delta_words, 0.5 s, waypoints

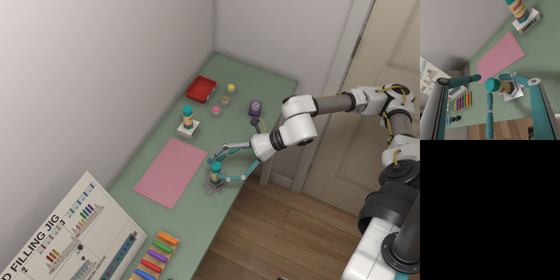R 25 1065 684, -82 57 -4, 57 82 2, 50, tips 0 -31 199, 27 15 199, -27 16 199. Base. Camera 1161, 0 81 59, 100 0 0

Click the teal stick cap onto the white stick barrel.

R right 45 up 85 near 22 tipright 15 open 2t500499500i500500500m499501500 B500500500
